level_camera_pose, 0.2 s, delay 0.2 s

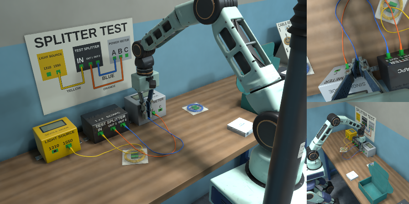R -51 560 1016, -1 100 1, -80 0 -59, 8. Base. Camera 617, -2 45 90, 100 4 0
R487640504499600501420500441008 B500500500

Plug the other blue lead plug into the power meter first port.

R487640504499600501420500441028
